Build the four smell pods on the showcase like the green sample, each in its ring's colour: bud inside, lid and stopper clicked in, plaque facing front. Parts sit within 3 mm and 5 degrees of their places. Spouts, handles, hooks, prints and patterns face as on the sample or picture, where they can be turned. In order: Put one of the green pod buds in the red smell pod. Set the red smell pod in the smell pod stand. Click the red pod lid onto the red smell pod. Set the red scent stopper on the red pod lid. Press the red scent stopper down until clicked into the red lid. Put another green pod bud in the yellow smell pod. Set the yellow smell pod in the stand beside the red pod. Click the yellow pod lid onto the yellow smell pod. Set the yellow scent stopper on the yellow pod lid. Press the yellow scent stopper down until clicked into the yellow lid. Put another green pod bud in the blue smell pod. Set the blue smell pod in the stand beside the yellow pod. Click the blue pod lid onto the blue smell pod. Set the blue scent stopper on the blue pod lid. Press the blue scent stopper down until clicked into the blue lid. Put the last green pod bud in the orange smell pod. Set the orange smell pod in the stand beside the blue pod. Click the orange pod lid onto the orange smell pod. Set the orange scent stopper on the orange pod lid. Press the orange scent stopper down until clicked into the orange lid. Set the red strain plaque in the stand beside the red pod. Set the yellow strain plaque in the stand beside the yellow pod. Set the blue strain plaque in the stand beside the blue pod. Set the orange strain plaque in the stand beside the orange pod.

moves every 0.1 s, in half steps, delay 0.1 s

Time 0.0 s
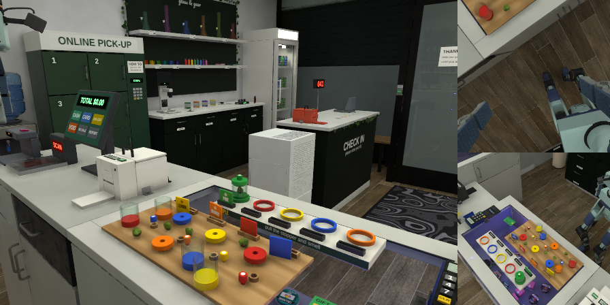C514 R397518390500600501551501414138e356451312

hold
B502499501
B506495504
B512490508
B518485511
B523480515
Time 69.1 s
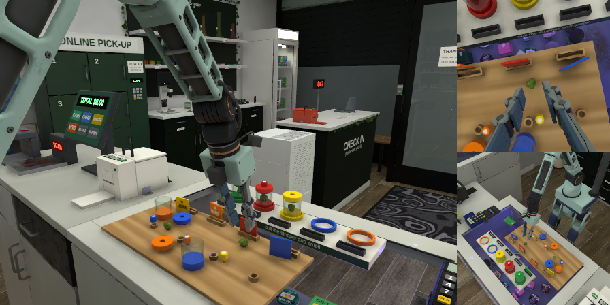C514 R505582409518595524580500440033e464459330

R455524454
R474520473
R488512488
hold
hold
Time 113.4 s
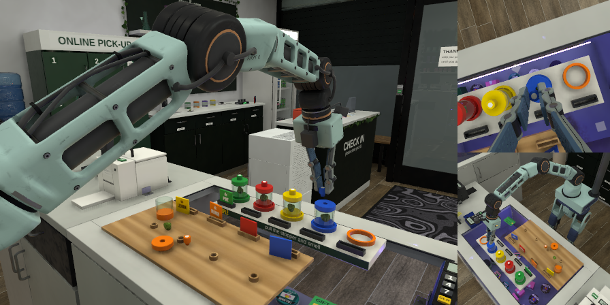C514 R562568435521596521572500431016e494493351

hold
hold
hold
hold
R500510500505500503500
R498520499510500503500
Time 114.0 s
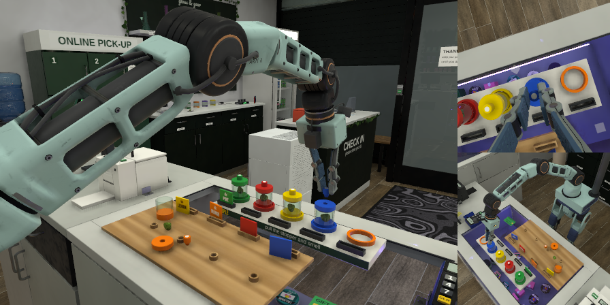C514 R562568435521595522572501431016e494493350

R498524496510500503500
R497520498506500501500
R498518499
R499514502500500500513
R500508500
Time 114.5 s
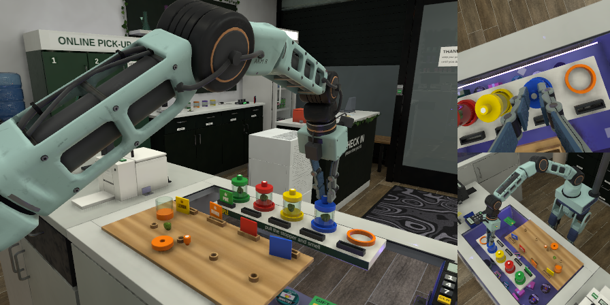C514 R562574434519594527572505431018e496492347

hold
hold
R500498500
R502488501497500501500
R502478501494500499500
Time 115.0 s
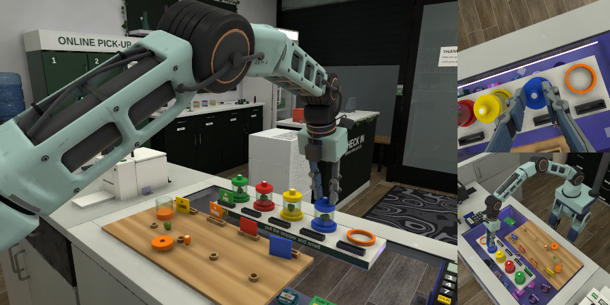C514 R562573434519595526572505431030e495492348

R504480505491502499500
R506486509491502499500
R506494506
hold
hold
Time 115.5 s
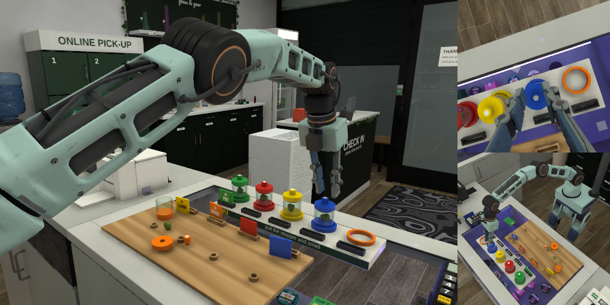C514 R563570436520596521571500430030e495496352

R500498500500500500470
hold
hold
hold
hold
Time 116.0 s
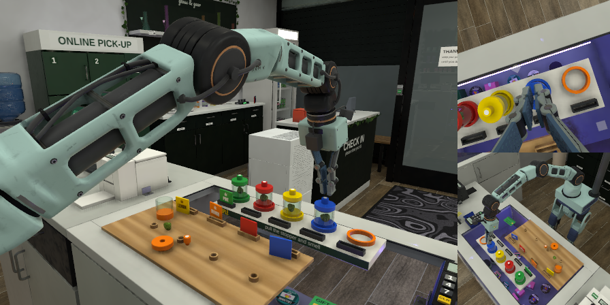C514 R563569436520596521571500430000e495496352

hold
R500502500
R500508500
R500514500
R500518500
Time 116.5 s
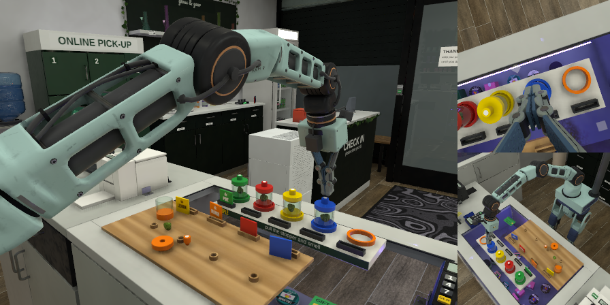C514 R563571436520596521571500430000e495496352

R500518500
R500522500
R500534500
R500546500
R500556500
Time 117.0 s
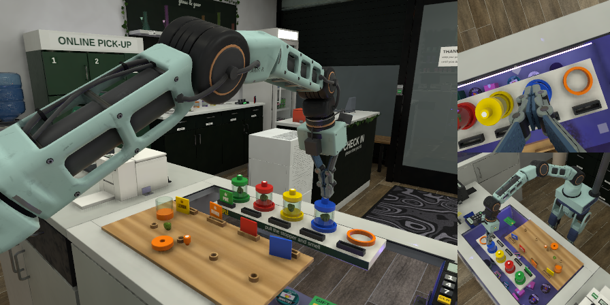C514 R563572436521595522571500430000e495496352

R500562500
R500568500
hold
hold
R500556500
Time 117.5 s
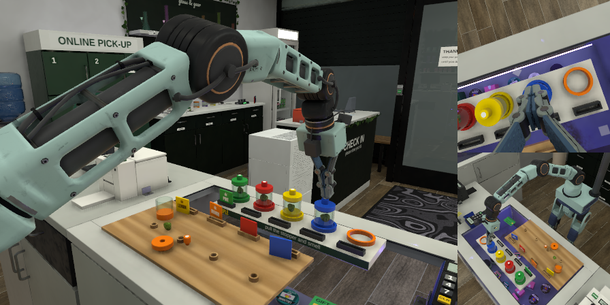C514 R563572436522595523571500430000e495496352

R500542500
R500522500
R500504500
R500492500
R500482500500500500523
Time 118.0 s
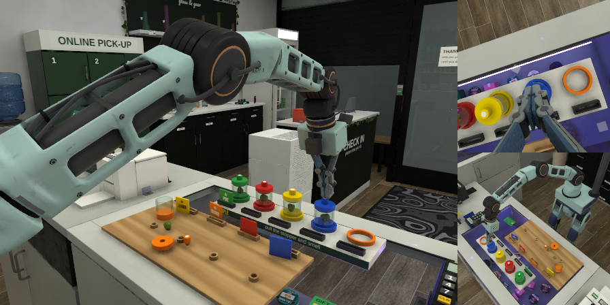C514 R563572436520596521571500430000e495496352

R500482500
hold
hold
hold
hold
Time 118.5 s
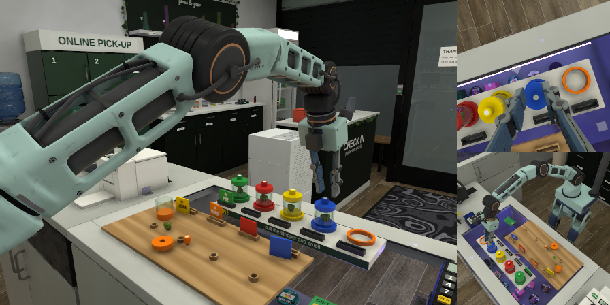C514 R563569436520596521571500430029e494496352

R500502500
R498510496
R494518494
R496520495
R499520497
R500514500
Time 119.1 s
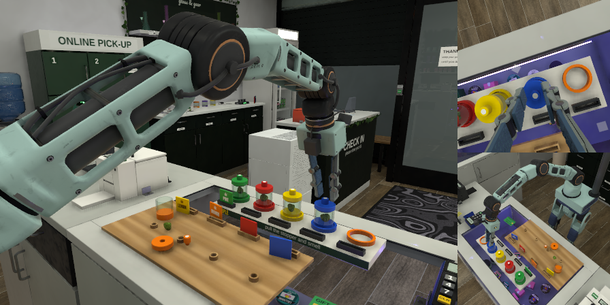C514 R562573435520596521571500430029e494495351

hold
hold
R500500500500500500479
hold
hold
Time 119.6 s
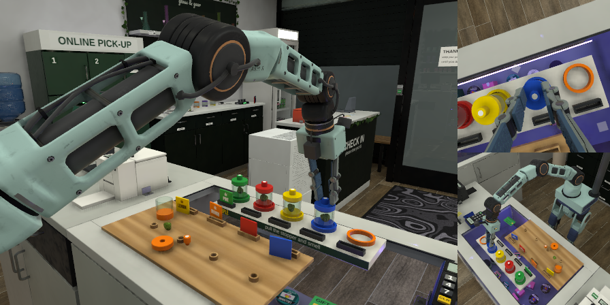C514 R562574435520596521571500430027e495495351

hold
hold
hold
hold
R500496500
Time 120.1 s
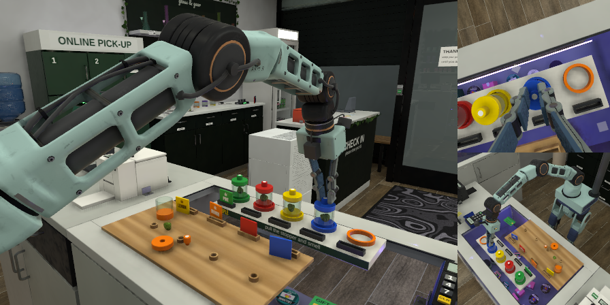C514 R562574435520596521571500430016e495495351

R500492500
hold
hold
hold
hold
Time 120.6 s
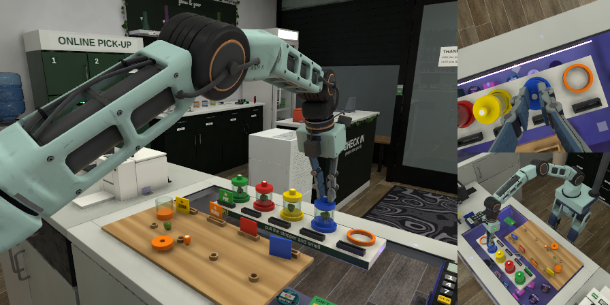C514 R562573435520596521571500430016e494495351

hold
R500502500
R500506500500500500516
hold
hold
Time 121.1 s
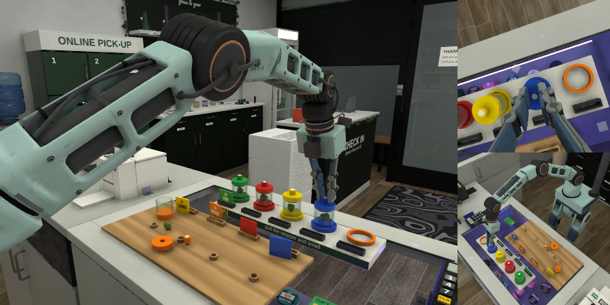C514 R562574435520596521571500430024e495495352

hold
R500498500
R500488500
R496476500e503494495
R471472501499500502500
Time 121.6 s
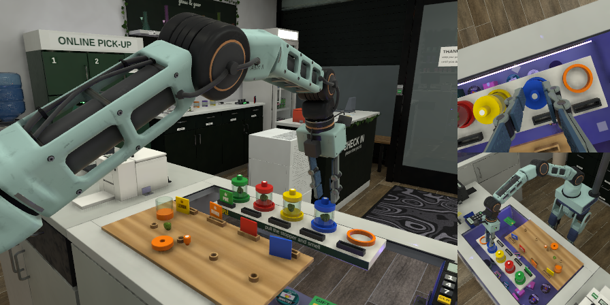C514 R562571435520596521571500430032e495494351

R442476503496500502500
R413486506495500504500
R396502505494500506503
R390512504493500508500
R392516505493500508500
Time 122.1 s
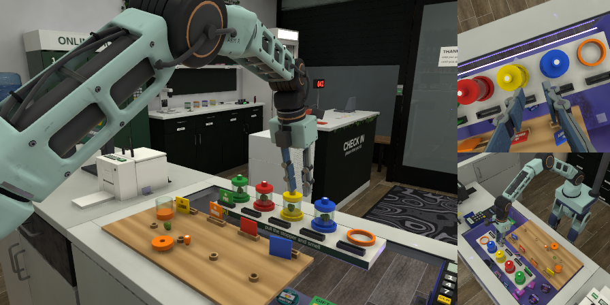C514 R539569436516597517571500430035e485483349

R392518505493502508500
R395520504493502508500
R392518505493500508500
R394518506493500508500
R394518506493500508500
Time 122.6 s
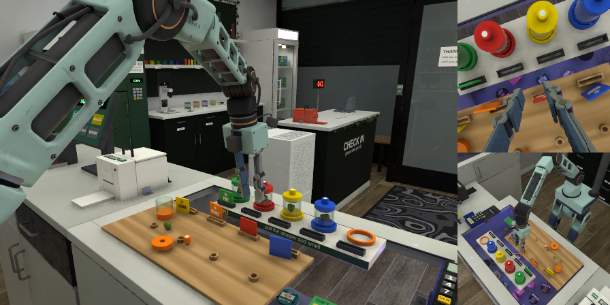C514 R510574437511599511570500429035e475476351

R392520505493500508500
R392518505493500508500
R395518504493502508500e476500516
R394518506493502508500
R392520505493500508500
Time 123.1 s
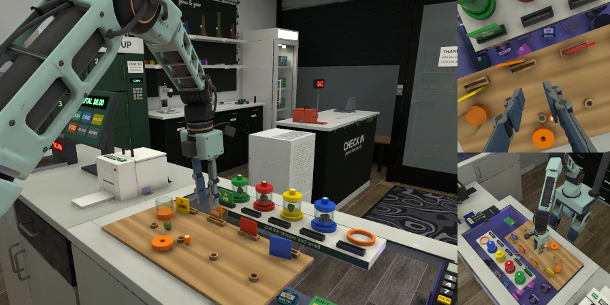C514 R484579439505600505570500428035e468474354

R399522505493500508500
R411522505493500508500
R440520503
R464518502498500503500
R486510501
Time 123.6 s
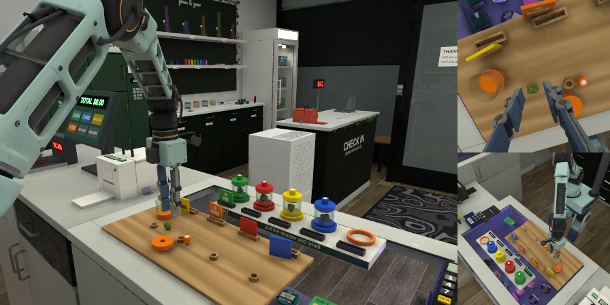C514 R461585440501600500570500428035e461476360

hold
hold
R500500500
R500502500
R498510499
R498520499500502500500
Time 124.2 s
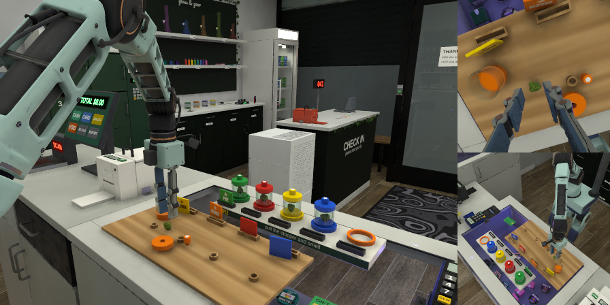C514 R460586440500600500570500428035e460477361

R499528497
R499532497500502500500
R500528500
R500520500
hold
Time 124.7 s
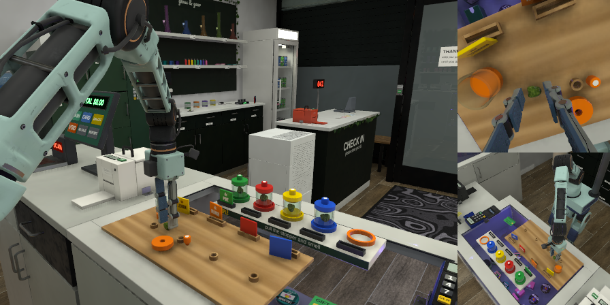C514 R460593439500600500568500427035e461479363

hold
R500500500500500500487
R499500502
hold
hold
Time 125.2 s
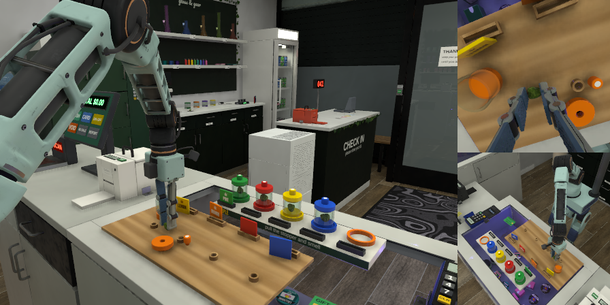C514 R460594440500600500568500427023e461479363

hold
hold
R500488500
R500474500
R500454504
R497442512
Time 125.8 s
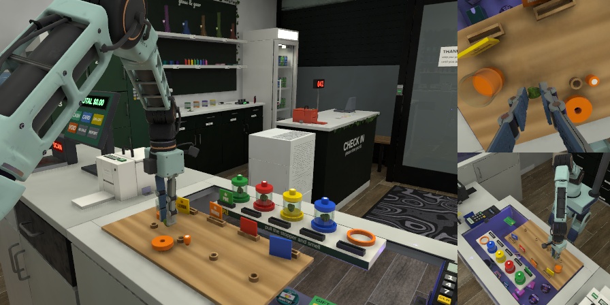C514 R460590440500600500568500427023e461478363

R488438535501502498500
R479444558
R477466570
R479488569
R482500552
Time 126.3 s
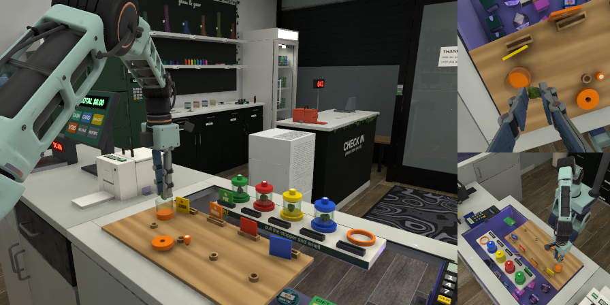C514 R455576454500600500568500427023e456483369

R487504534
R495502516
hold
hold
hold
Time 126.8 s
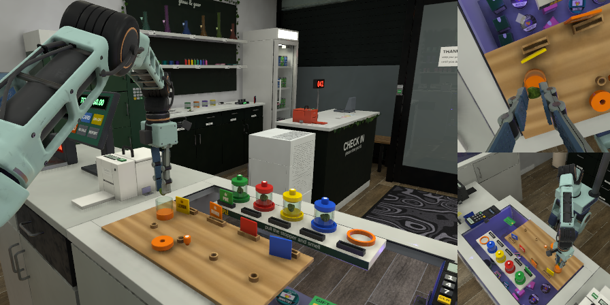C514 R453577459500600500568500427023e454487373

R501506498
R500514496
R500520496
R502520497
R501516498
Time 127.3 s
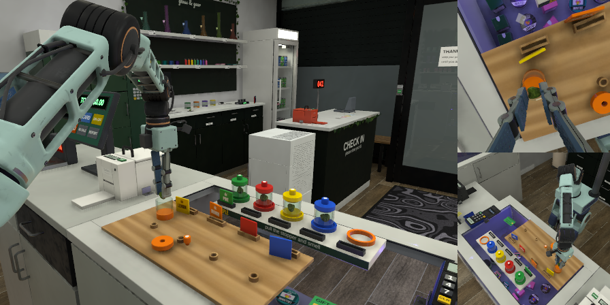C514 R453580458500600500568500427023e455487373

R500512500
hold
R500502500500500500509
hold
hold
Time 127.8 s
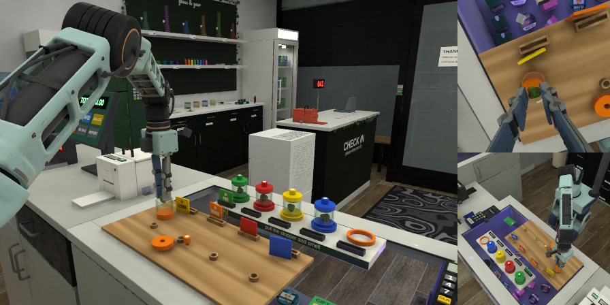C514 R453582458500600501568500427027e455488373

hold
hold
R500494500503500495500e501490491
R500488500510500487535
R498484499518498483500
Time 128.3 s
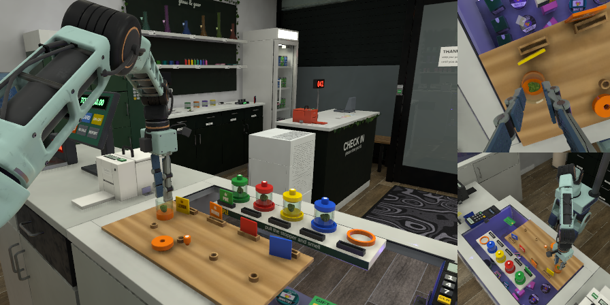C514 R454581458505600504568500426032e454485371

R497484498520498479500
R498486496520500479500
R495490497519500481500
R497494498512500488500
hold
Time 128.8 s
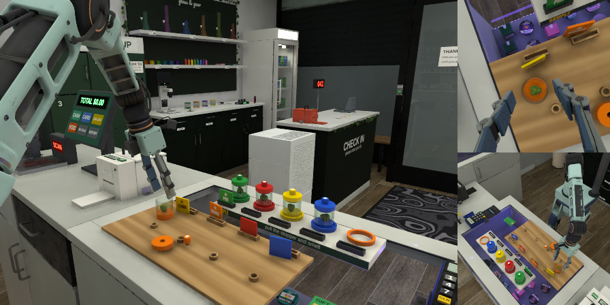C514 R453578457521596520568500427067e446475363

hold
hold
R502512501
R501526503
R501542503
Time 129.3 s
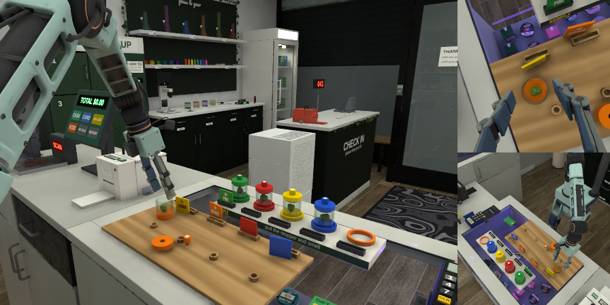C514 R453580458521596520568500427067e446476364

R500546500
R501538498501500498500
R501526498
R497514501
R500504500
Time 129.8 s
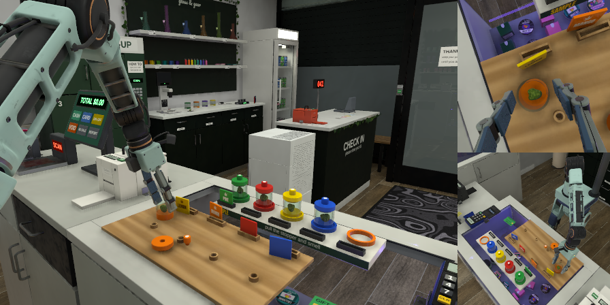C514 R453589458522596520568500427067e446479367

hold
R500498500500500500477
R500500500
hold
hold
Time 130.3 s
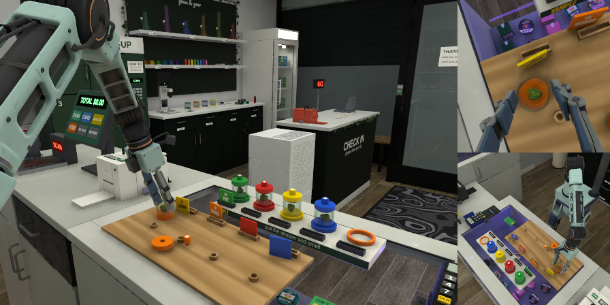C514 R453589458522596520568500427054e446479367

hold
hold
R500500500500500500494
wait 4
R500486500
R503470499
R512450496
